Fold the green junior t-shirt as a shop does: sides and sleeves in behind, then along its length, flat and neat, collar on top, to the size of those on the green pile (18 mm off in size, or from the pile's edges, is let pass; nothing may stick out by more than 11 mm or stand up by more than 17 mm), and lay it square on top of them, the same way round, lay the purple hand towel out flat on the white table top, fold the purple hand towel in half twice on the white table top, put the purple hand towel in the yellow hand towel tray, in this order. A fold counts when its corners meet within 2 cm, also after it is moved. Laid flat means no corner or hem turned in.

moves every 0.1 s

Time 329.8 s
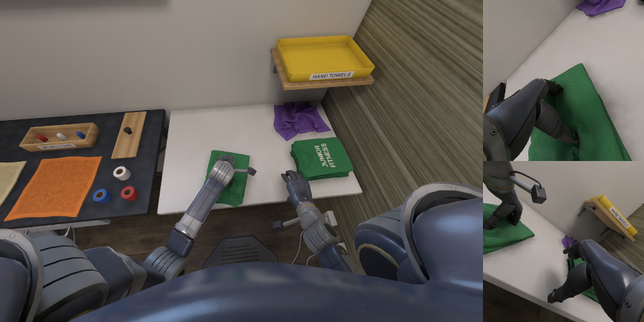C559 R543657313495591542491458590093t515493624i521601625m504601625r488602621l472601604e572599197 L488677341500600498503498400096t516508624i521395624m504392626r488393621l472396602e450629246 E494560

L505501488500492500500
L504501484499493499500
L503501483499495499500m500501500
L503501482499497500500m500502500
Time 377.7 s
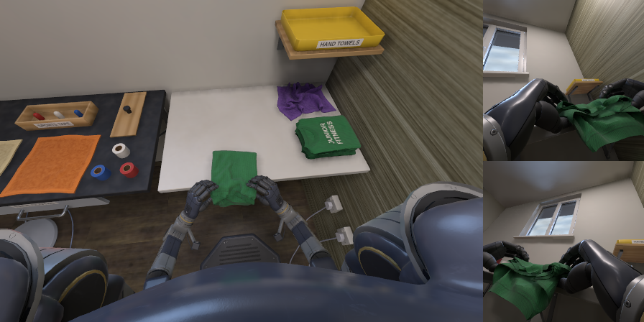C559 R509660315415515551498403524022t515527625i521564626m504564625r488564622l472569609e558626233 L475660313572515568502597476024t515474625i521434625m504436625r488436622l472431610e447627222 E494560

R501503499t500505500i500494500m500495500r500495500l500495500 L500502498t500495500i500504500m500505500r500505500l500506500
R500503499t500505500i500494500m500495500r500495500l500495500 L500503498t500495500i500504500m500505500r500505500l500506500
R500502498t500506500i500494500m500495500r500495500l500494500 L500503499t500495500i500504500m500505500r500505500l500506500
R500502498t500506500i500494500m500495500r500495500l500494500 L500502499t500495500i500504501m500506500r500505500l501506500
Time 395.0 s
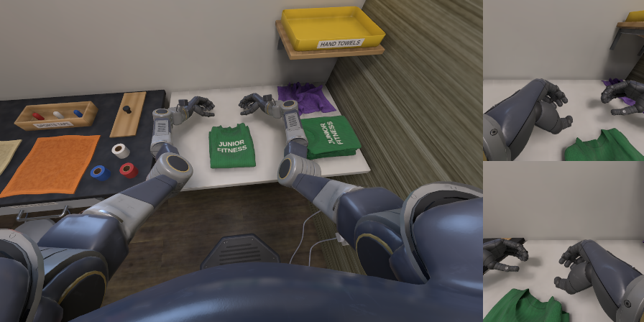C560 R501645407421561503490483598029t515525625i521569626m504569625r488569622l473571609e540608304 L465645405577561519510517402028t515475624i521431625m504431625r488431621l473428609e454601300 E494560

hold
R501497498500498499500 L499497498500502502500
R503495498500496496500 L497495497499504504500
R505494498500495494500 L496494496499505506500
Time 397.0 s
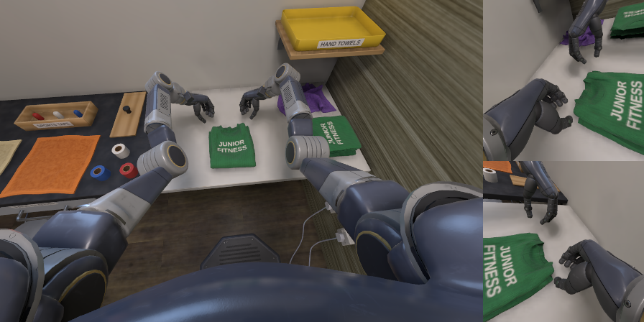C560 R507642395485597480423502564029t515525625i521569626m504569625r488569622l473571609e543597314 L463642390518597483438498422028t515475624i521431625m504431625r488431621l473428609e451594305 E494560

R496503487504490492500 L506503488502510509500
R496504488503490493500 L506503488502510508500
R496503489503491493500 L506503489502509507500
R496503489503492494500 L506503490501508506500
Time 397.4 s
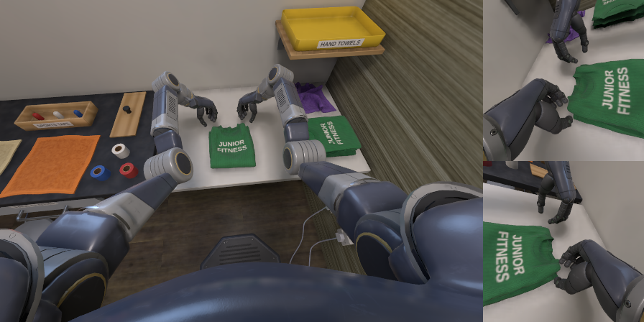C560 R506644390499599484415508553029t515525625i521569626m504569625r488569622l473571609e542599312 L465644385504599484428492431028t515475624i521431625m504431625r488431621l473428609e454598303 E494560

R496503490503493495500 L506503491501507505500
R497501494502496497500 L504501493501504504500
hold
L500499499
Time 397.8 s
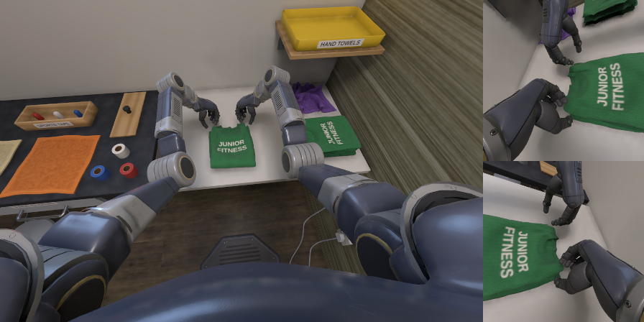C560 R505645389504599486413510548029t515525625i521569626m504569625r488569622l473571609e541601311 L466645384499599485425489435028t515475624i521431625m504431625r488431621l473428609e456599301 E494560

hold
hold
R500499498
R500501498t500498499i500501499m500501500r500502500l500501500 L500501498t500502500i500498500m500498500r500498500l500499500
R499507499 L501508498
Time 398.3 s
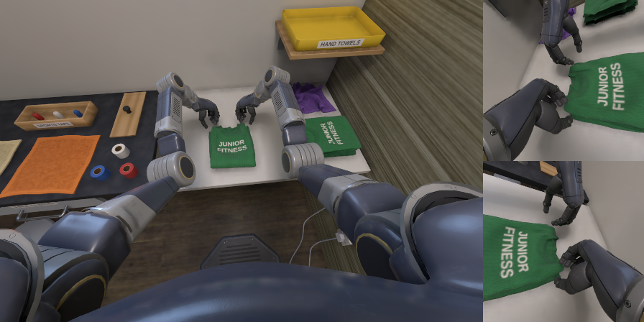C560 R505645389503599486413510549029t515525625i521569626m504569625r488570622l473572609e541601311 L466645384499599485425489435029t515475624i521431625m504431625r488430621l473428609e456599301 E494560

R498514499t500498500i500501500 L501515498l500499500
R499518499l500501500 L500518498
R500519499 L500519498
R500517499 L500518499
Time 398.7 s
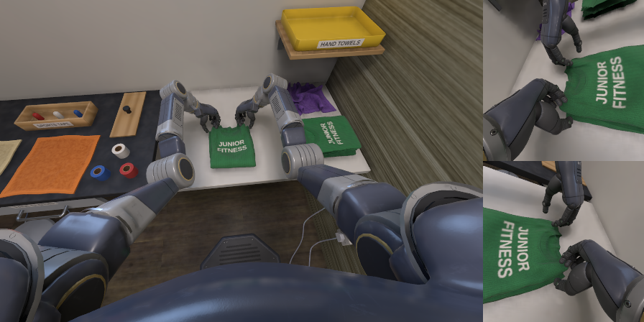C560 R505653389503599486413510548032t515523624i521570625m504570625r488571622l473573609e541601310 L466653384499599485425489435032t515476624i521430625m504429625r488429621l473428609e455600300 E494560

R500515499 L501516499
R500512498 L500512498
R501508498 L499508498
R502504499 L498503499
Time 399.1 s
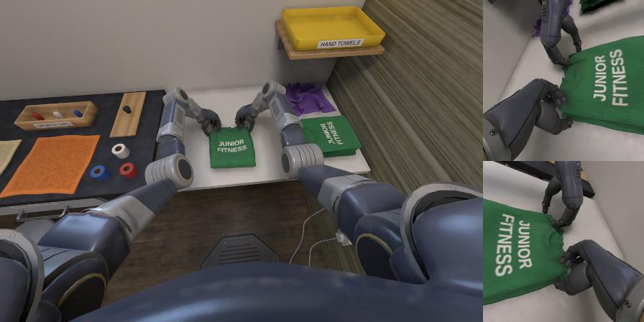C560 R505658389503599486413510548032t515523625i521570625m504570625r488571622l473573609e541601310 L466659384499599485425489435032t515477624i521430625m504429625r488429621l473428609e454601300 E494560

R503501500 L497500500
R504500500 L497500499
R504500500 L496500499
R503500500i499501500 L496500499
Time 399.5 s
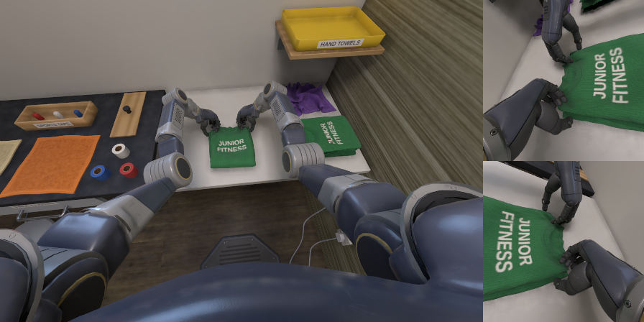C560 R506659389503599486413510548032t515523625i521570625m504570625r488571622l473573609e541601311 L464659384499599485425490435032t515477624i521429625m504429625r488429621l473428609e453600301 E494560

R503499500 L497499499
R503497500 L498497499
R502494499 L499494499
R501489498 L499489498
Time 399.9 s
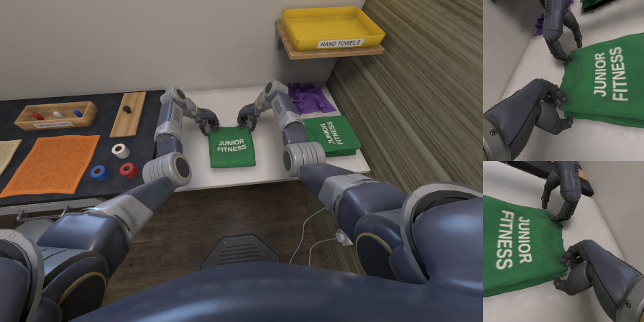C560 R507658390503599486413510548033t515523625i520571625m504570625r488571622l473573609e542600311 L463658384499599485425489435032t515477624i521429625m504429625r488429621l473428609e453600301 E494560

R501483497 L500483497
R502477495i501500500 L499477494e506499500
R505472492 L497473491
R509471490 L493471489
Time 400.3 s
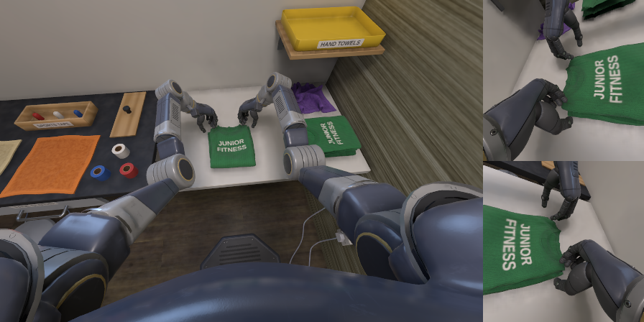C560 R508648388503599486413510549033t515523625i521571625m504570625r488571622l473573609e543603310 L462649382499599486425490435032t515477624i521429625m504429625r488429621l473427609e455601300 E494560

R510474490 L492473488
R506485494 L495484492
R502495497
R500499499
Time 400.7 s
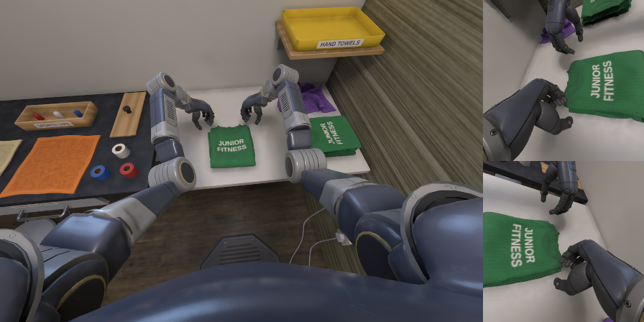C560 R511642386503599486413510549033t515523625i521571625m504570625r488571622l473573609e544604309 L460642379499599485425490435032t515477624i521429625m504429625r488429621l473427609e456602299 E494560

hold
hold
R500499498t500501500i500499500r500499500 Lt500501500i500499500m500499500r500499500l500498500
R504496496500503500500 L503499497t500510500i500491500m500491500r500491500l500490500
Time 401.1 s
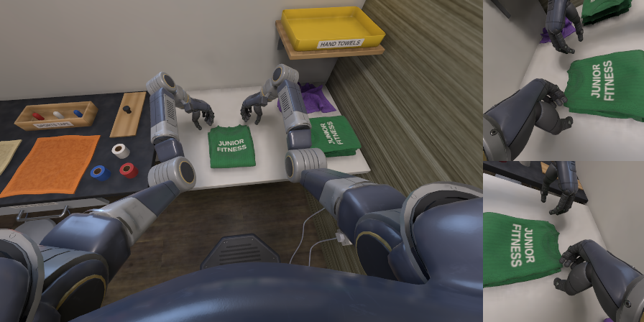C560 R511641386503599486413510549032t515523625i521571625m504570625r488571622l473573609e544604309 L460642379499599485425489435032t515477624i521429625m504429625r487429622l473427609e455602299 E494560

R509494493501506500500 L506499495501500500500t500518500i500482500m500483500r500485500l500482500
R512492491501508500500 L508498493502500499500t500524500i500476500m500476500r500482501l500478497
R514491490501509501500 L509498492t501525499i500475499m500474500r500474500l500480493
R515490489502511501500 L510499492502501500500t501519499i500482499m500481500r500481500l500489495
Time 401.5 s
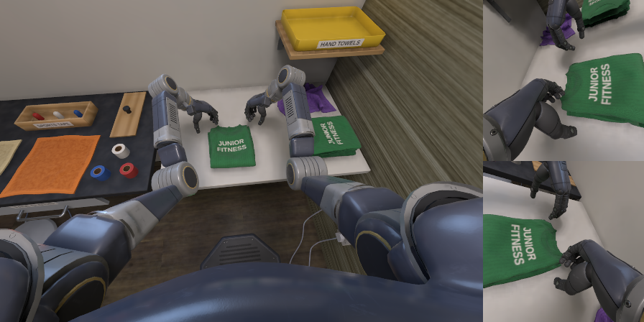C560 R516638383501599487419509558031t515524625i521570625m504570625r488570622l473573609e545609304 L463641377500599487425491434082t515501624i521404626m504404626r487407623l473404607e458605296 E494560

R516490488502512501500 L511499492502501500500l500493496
R517490487501512501500 L512499492502500499500t500504499r500495499l499495497
R518490486501512501500 L512499492502500499500
R519490484502513501500 L512499491502500500500
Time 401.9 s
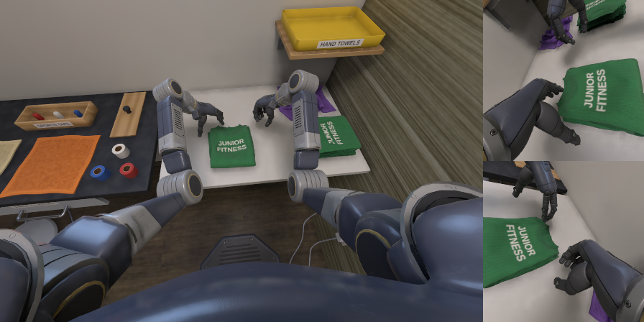C560 R523634378497599490431506572031t515524625i521570625m504570625r488570622l473573609e547615297 L469641374500600490424494435096t515512623i521396625m504394626r487394622l473399604e460608292 E494560

R520490483502514501500 L512499491503500500500
R520490482501515501500 L513499491503500499500
R520491481501515501500 L513500491502500499500
R521493480502515501500 L513501491502500499500
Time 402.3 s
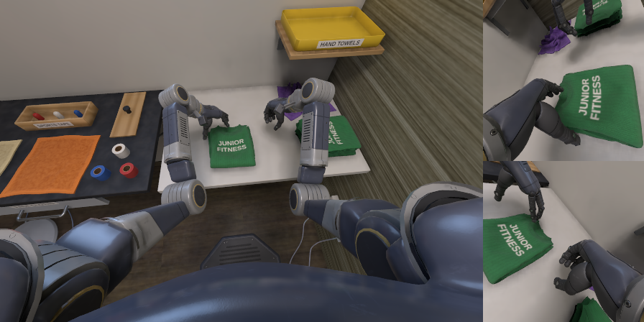C560 R532630370494600494449502586031t515524625i521570625m504570625r488570622l473573609e548621288 L474641371501600494424497435096t515512623i521396625m504394626r487393621l473399604e463612287 E494560

R521494479502516501500 L513503492502500500500
R521495479501516501500 L513504492502500500500
R522496478500516501500 L513505492502500499500
R521497477500516502500 L512506493502500499500
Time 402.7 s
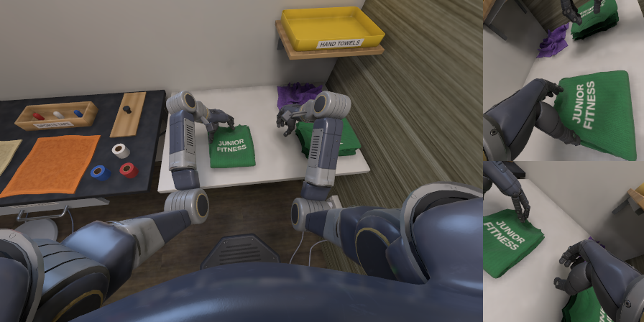C560 R542628361491600498472499596031t515524625i521570625m504570625r488570622l473573609e549625278 L480643368501600497425499434096t515512623i521396625m504394626r487393621l473399604e464615282 E494560

R520497477500516502500 L511507493502500500500
R520497476500516502500 L510507494502500500500
R520497476500515502500 L510507494
R519498476499515501500 L509507495502500499500
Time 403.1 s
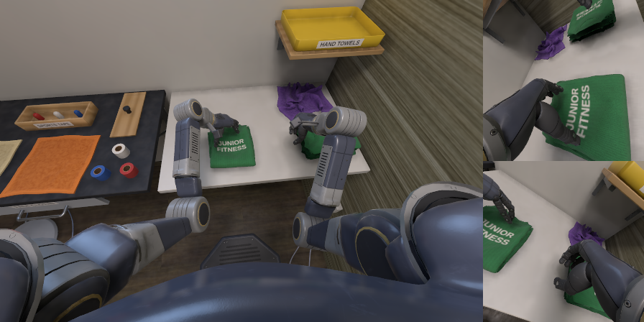C560 R551627352487599501497498600031t515524625i521570625m504570625r488570622l473573609e549628269 L485646366502600500425501434096t515512623i521396625m504394626r487393621l472399604e465618278 E494560

R518498476499515501500 L507507495
R517498477500514501500 L506506496501500500500
R517498478500513501500 L505506496501500500500
R516498479500512501500 L503512497
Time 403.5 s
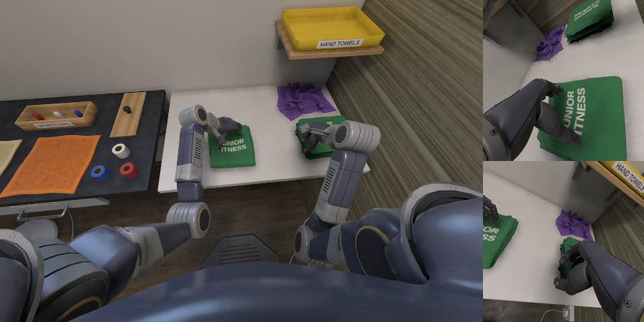C560 R559626342486599504519499598031t515524625i521570625m504570625r488570622l473573609e549629260 L488650365502600502425503434096t515512623i521396625m504394626r487393621l472399604e465619275 E494560

R514499479500511502500 L501517499
R512499481500510501500 L500517499
R511499483500509501500 L499514499e502501497
R510499484500509501500 L499511499
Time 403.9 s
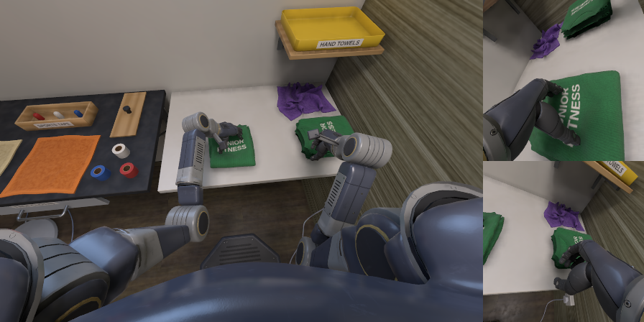C560 R564626334484599507534499594031t515524625i521570625m504570625r488570622l473573609e549630252 L488657365502600502425503434096t515512623i521396625m504394626r487393621l472399604e465620274 E494560

R509500486499508501500 L500507499
R505500491 L499504499
hold
Lm500500499
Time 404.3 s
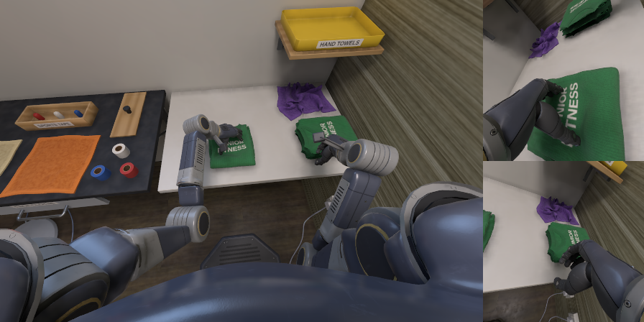C559 R567626330484598507541500591031t515524625i521570625m504570625r488570622l473573609e549630249 L488659365502600502425503434096t515513623i521396625m504394626r487393621l472398604e465620274 E494560

Li500498499
Li500497499
hold
Lt499499500
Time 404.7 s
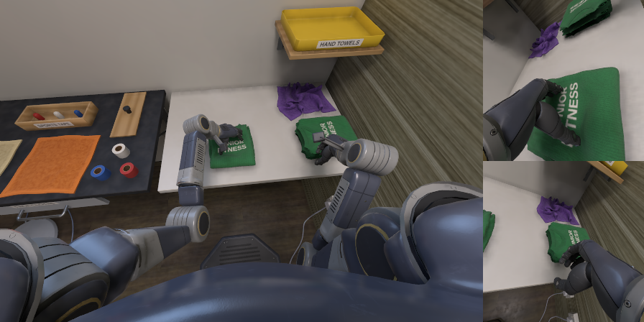C559 R567626330484598507540500591031t515524625i521570625m504570625r488570622l473573609e549630249 L488659365502600502425503434096t516513623i521394624m504393625r487393621l472398604e465620274 E494560

R499499500 Li501498499m500500501
hold
hold
hold
Lt500498500i500496499
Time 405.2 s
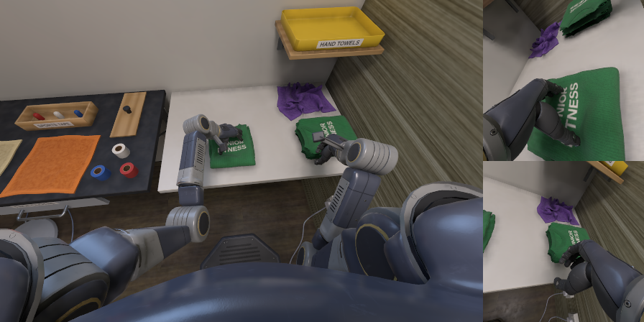C559 R567626330484598507540500591031t515524625i521570625m504570625r488570622l473573609e549630250 L488659365502600502425503434096t515513622i521396625m504393625r487393621l472398604e465620274 E494560

Lt500496501m500501500
L501501499500498500500t500495501
L502501499500496500500i500499500
L503500499500495500500i500502501m500501500
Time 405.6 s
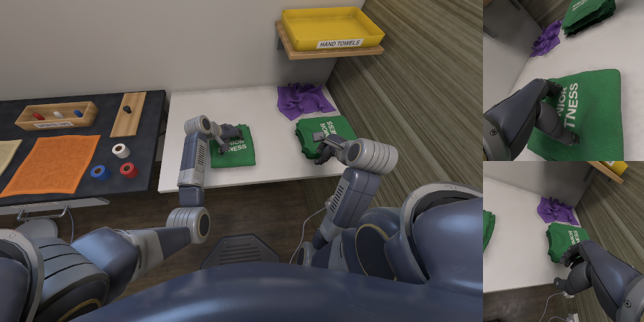C559 R567626330484598507540500591031t515524625i521570625m504570625r488570622l473573609e549630250 L489659365502600502427503431096t514510623i521392623m504394625r487393621l472398603e465620273 E494560

L504500499500494500500
L504501500500493500500
L505501500500492500500
L505501499500491500500
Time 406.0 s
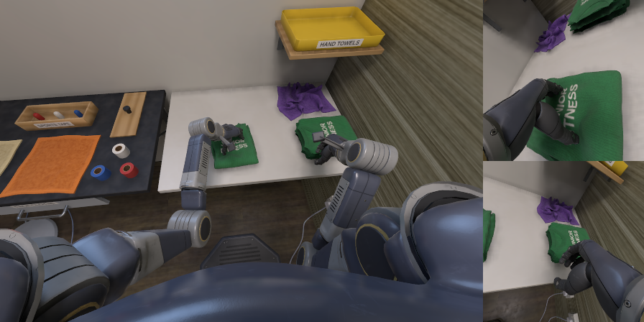C559 R567626330484598507540500591031t515524625i521570625m504570625r488570622l473573609e549630250 L491659365502600502435502424096t514509623i521394624m504395625r487393621l472398603e466621271 E494560

L505501499500490500500t502498500
L506501499500490500500
L506500500501489500500
L506500500501488499500t502499501
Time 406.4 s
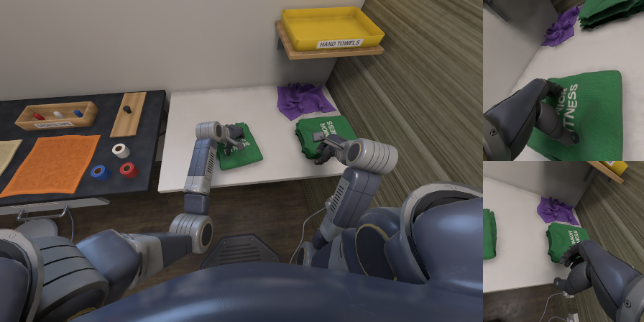C559 R567626330484598507540500591031t515524625i521570625m504570625r488570622l473573609e549630250 L494659366501600503448503415096t514509623i521394624m504395625r487393621l472397603e467622268 E494560

L507501500500488499500t503499501m499500500
L508501499500488500500
L508501499500487500500
L508501499500487500500
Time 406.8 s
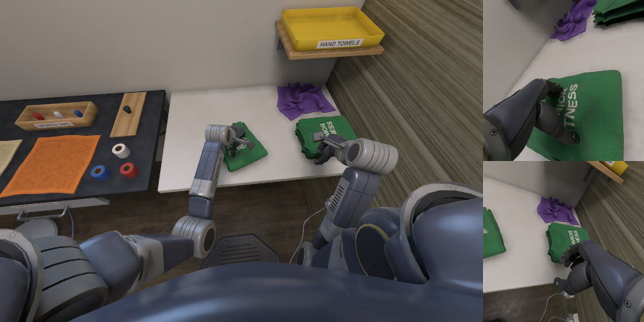C559 R567626330484598507540500591031t515524625i521570625m504570625r488570622l473573609e549630250 L497659366501600503465503407096t515509623i521394624m504395625r487393621l472397603e469622266 E494560

L508501500500487500500
L508501500500486500500
L508500500500485500500
L509501500500485500500m500499500
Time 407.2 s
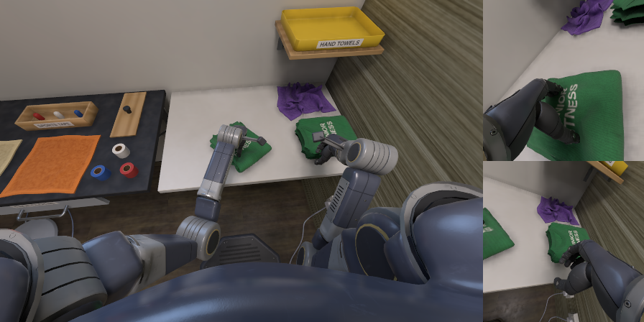C559 R567626331484598507540500591031t515524625i521570625m504570625r488570622l473573609e549630250 L500659366500600503485503401096t516509623i521394624m504395625r487393621l472397603e472621266 E494560

L509501500500485500500
L509500499500486500500m501499500
L509501499500486500500
L508501500501485500500
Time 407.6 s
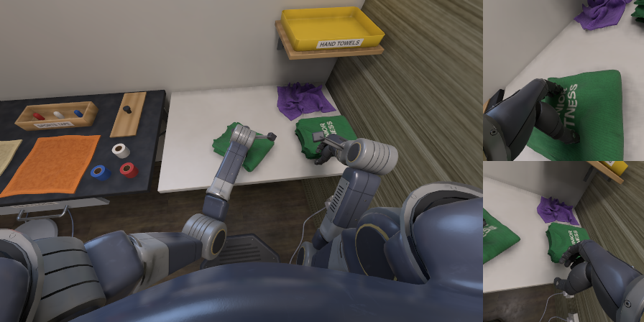C559 R567626331484598507540500591031t515524625i521570625m504570625r488570622l473573609e549630250 L504659367500600503506503400096t516509623i521394624m504394625r487393621l472397603e476619266 E494560

L509500500501485500500i499501500e514492502
L508501499500486500500
L509501499500486500500m500501500
L508501500500486500500
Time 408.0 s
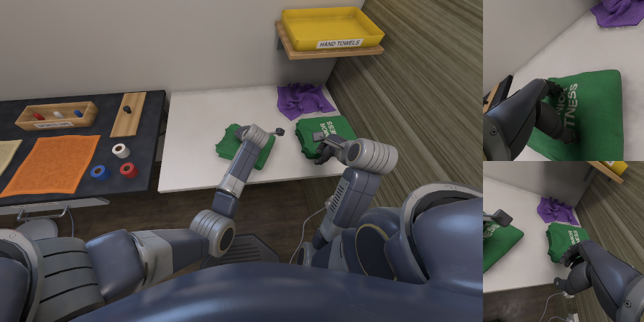C559 R567626331484598507540500591031t515524625i521570625m504570625r488570622l473573609e549630250 L508659367499600503527503404096t516508623i520395624m504394625r487393621l472397603e482616268 E494560

L508501499500487500500
L507501499500487500500i501500500
L507500499501488500500
L507500499501488500500
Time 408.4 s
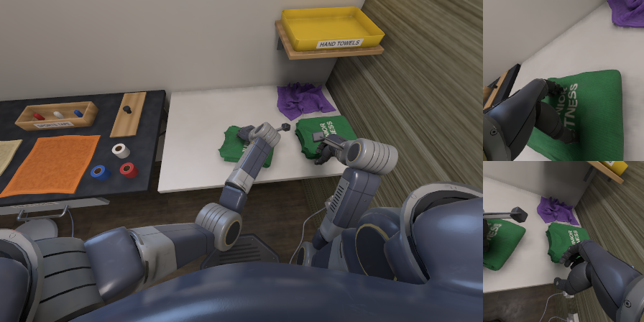C559 R567626330484598507540500591031t515524625i521570625m504570625r488570622l473573609e549630250 L511659367498600503544503410096t516508623i521395624m504394625r487393621l472397603e486612271 E494560

L507501499500489500500m499501500
L506501500500490500500m499501501
L505501499500490500500
L505501499500490500500
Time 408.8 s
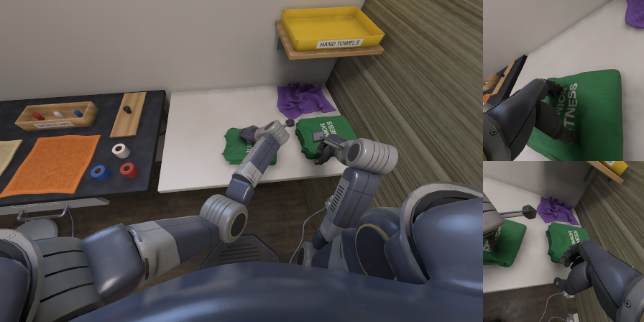C559 R567626330484598507540500591031t515524625i521570625m504570625r488570622l473573609e549630250 L514659367498600502557503418096t516508623i521395624m504394626r487393621l472397603e489607275 E494560

L504501499500491500500
L504501499500492500500
L504501499500493500500
L503501499501493500500m500502500
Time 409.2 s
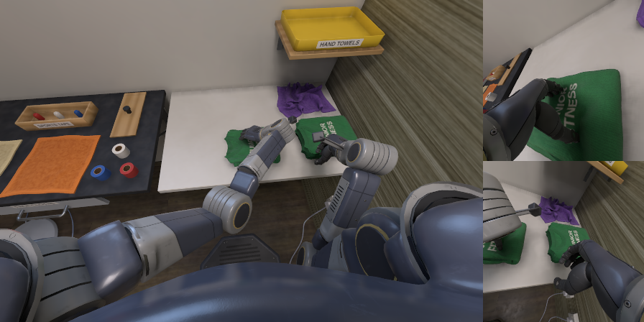C559 R567626330484598507540500591031t515524625i521570625m504570625r488570622l473573609e549630250 L516659367498600502566503425096t516508623i521395624m504394626r487393621l472397603e492602279 E494560

L502500499501494500500
L501498499i500501500
L500496499
L500490498i500500501m500501500
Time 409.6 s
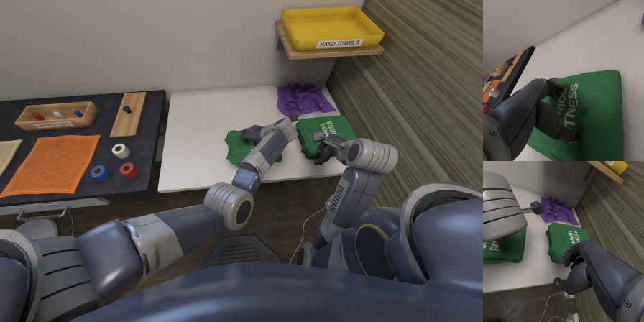C560 R567626330484598507540500591031t515524625i521570625m504570625r488570622l473573609e549630250 L516657367498600502569503428096t516508624i521396624m504395626r487393621l472397603e492600280 E494560

L499483498
L495476496499503499500t500502500i500499500m500499500
L490472492499507499500t498504500
L482472487499512499500
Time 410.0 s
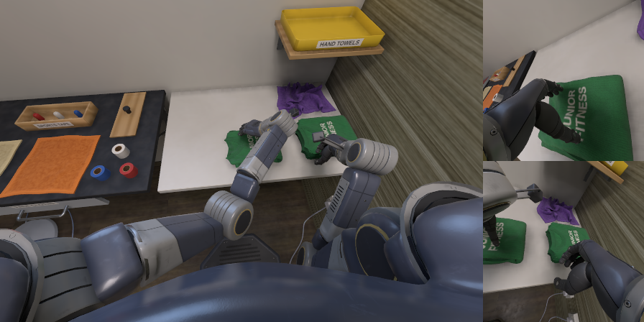C560 R567626330484598507540500591031t515524625i521570625m504570625r488570622l473573609e549630249 L514647365499600501563502423096t516511623i521394624m504394626r487393621l472397603e492603276 E494560

L476475484498515499500e491522475
L482484488499511499500
L493493495
hold
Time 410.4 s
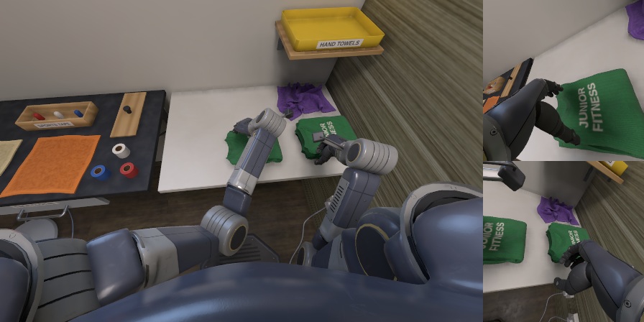C559 R567626330484598507540500591031t515524625i521570625m504570625r488570622l473573609e549630250 L508642361500600500553500415096t515511623i521394624m504394626r487393621l472397603e490610269 E494560

R500500500
hold
hold
hold
L498499500
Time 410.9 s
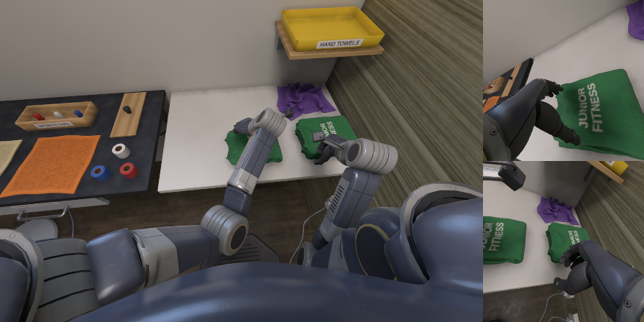C559 R567626331484598507540500591031t515524625i521570625m504570625r488570622l473573609e549630250 L508642361500600500553500415096t515511623i521394624m504394626r487393621l472397603e490610269 E494560

hold
hold
hold
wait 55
R492501496501501500500t500501500m500499500l500499500 L495499497500503500500t500490501i500511501m500506499r500507500l500506503
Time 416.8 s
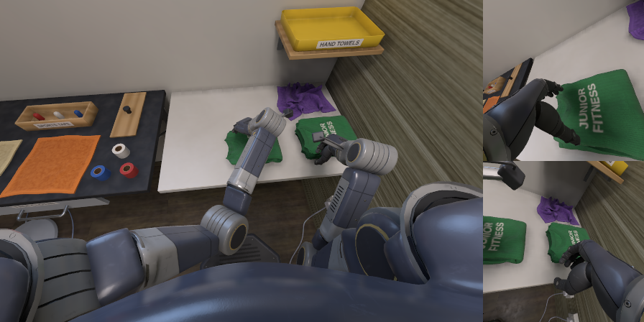C559 R567626331484598507540500591031t515524625i521570625m504570625r488570622l473573609e549630250 L508642361500600500553500415096t515511623i521394624m504394626r487393621l472397603e489610269 E494560

R486502493501502501500 L490498495500506500500t500484501i500516501m500511499r500513500l500510505
R482503491501503502500 L486497494500508500500i500514501m500512500r500512500l500510505
R479503491502503502500 L485497494500508500500t500489500i500512500m500513500r500512500l500512503
R478504491502503502500 L484498493500509500500t500487500i500512500m500513500r500512500l500511502
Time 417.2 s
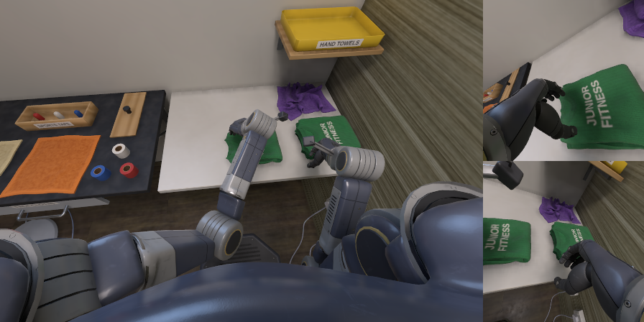C559 R560628328482598509544499590030t515524625i521570625m504569625r488570622l473572609e550629240 L503641360500600500544500410070t515495624i521412626m504408625r487407621l472410609e486614266 E494560

R476505491501503503500 L483498493500510500500t500486500i500511500m500512500r500512500l500513500
R474505490501504503500 L482498492500511500500t500488500i500512500m500512500r500512500l500511500
R472505489502504503500 L481498492500511500500t500490500i500510500m500512500r500512500l500509500
R471506489502504503500 L480498491500512500500t500498500i500505500m500511500r500510500
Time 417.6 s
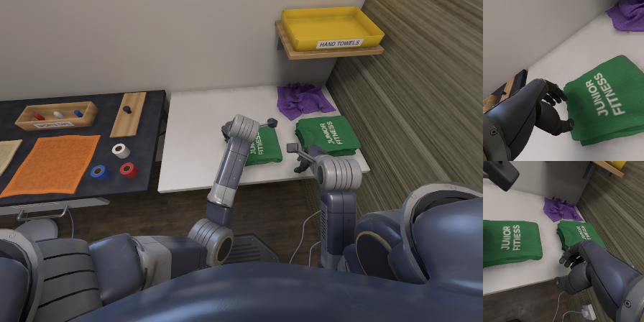C559 R548630324479597513549499587030t515524625i521570625m504569625r488570622l473572609e553626230 L496640357500600500528500404040t515480625i521427625m504424625r487423622l472425609e480619262 E494560

R470506489502505503500 L479498491500513500500t500498500i500503500m500505500r500505500
R468507490502505503500 L479499490500513500500t500501500m500499500r500503500
R466508490502504504500 L478500490500514500500t500490498i500506499m500501500
R466508490502504504500 L478500490500514500500t500497500i500501500
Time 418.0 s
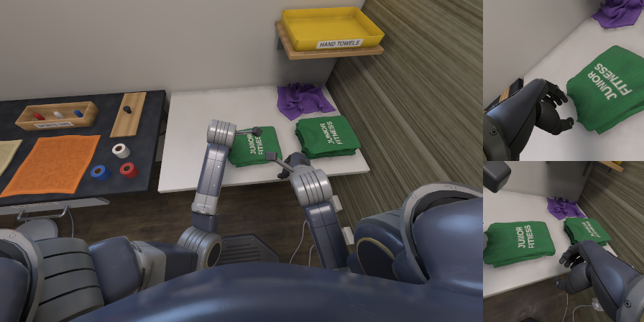C559 R534633320475595517555499583030t515524625i521570625m504569625r488570622l473572609e559624225 L486640353500600500508500400033t515478624i521431625m504428625r487429622l472427610e472623259 E494560

R466508490502505503500e511502509 L478500489500514500500t500492498i500504499m500503499
R465508490501505502500 L478500489500514500500t500502500i500498500m500501500
R464508490502505503500 L478501489500515500500
R465508491502505503500 L479501489500515500500t500504501
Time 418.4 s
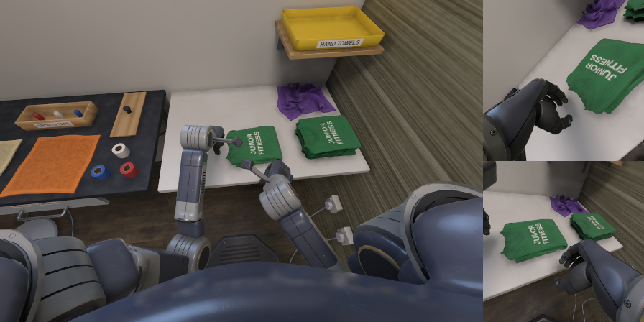C559 R519637316473594522561499579030t515524625i521570625m504569625r488570622l473572609e563625230 L477640348500600500485500401028t515474623i521431625m504430625r487430621l472427610e465626255 E494560

R465509491502504502500 L479502488500514500500
R466509491502504502500 L480504488500514500500
R467508491501505503500 L480505489500514500500
R468508492501504503500 L481505489500514500500
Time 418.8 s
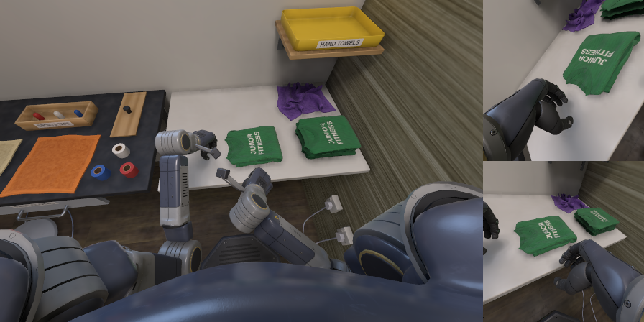C559 R504641313472592527567499574030t515524625i521570625m504569625r488570622l473572609e561628241 L468642344500600501464500407031t515476624i521431625m504430625r487430621l472427610e460628253 E494560

R469508493502504502500 L482506489499513500500
R470508493502504502500 L483506490500512500500
R471508493501503502500 L484506490500512500500
R473507494501503502500 L485506490500511500500
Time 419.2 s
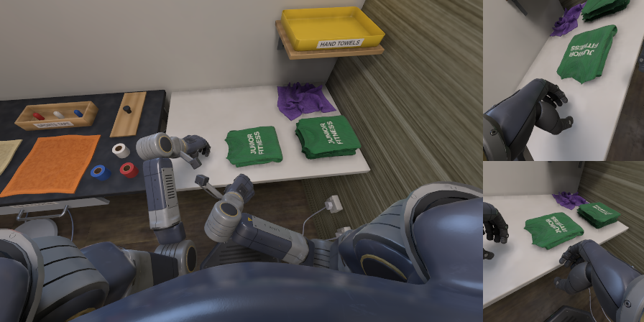C559 R491644310471590531571499570030t515524625i521570625m504569625r488570622l473572609e555630254 L461644339500600500447500415031t515476624i521431625m504430625r487430621l472427610e457628252 E494560

R476506495501503502500 L486506491500510500500
R478506495501503502500 L488505492499509500500
R480506495501503502500 L489505492499509500500
R482505496 L491504493500508500500
